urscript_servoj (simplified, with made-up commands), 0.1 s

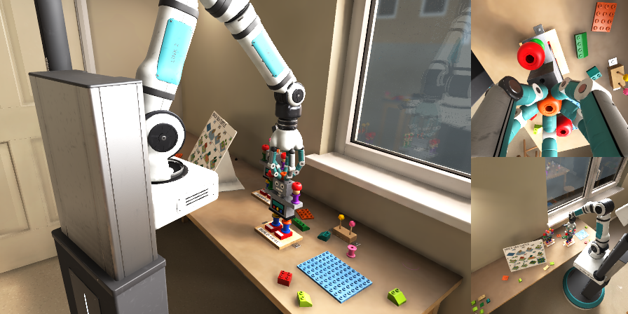R joints 20 10 129 0 41 70, 433 -134 223, 0 0 -100, 0 -100 0, 24, tips 0 -17 145, 16 -5 145, 11 16 145, -13 18 146, -20 -6 146. Torso joints 686. Base. Camera -359 -613 619, 71 61 -35, 66 -75 1
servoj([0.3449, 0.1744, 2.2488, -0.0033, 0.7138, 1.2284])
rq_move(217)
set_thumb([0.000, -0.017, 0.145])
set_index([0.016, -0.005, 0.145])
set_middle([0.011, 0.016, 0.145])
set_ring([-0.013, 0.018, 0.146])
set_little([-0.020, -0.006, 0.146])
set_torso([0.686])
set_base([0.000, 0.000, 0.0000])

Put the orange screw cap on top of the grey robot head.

servoj([0.3444, 0.1736, 2.2484, -0.0078, 0.7085, 1.6685])
rq_move(241)
set_thumb([0.000, 0.006, 0.129])
set_index([-0.012, 0.004, 0.125])
set_middle([-0.010, -0.012, 0.120])
set_ring([0.006, -0.013, 0.120])
set_little([0.012, 0.006, 0.122])
set_base([0.000, 0.000, -0.0003])
